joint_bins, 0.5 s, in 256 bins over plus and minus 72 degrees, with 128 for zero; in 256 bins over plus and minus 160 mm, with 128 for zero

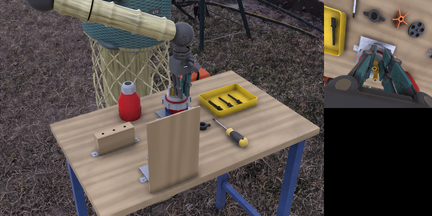R joints 113 45 58 117 -82 -69 70, 655 -172 134, 0 1 -100, -8 -100 -1, 17. Torso joints 729. Base. Camera 1723 -943 913, -71 45 -54, 55 84 -2

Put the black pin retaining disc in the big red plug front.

132 129 131 128 132 124 126 38 127 128 128 128
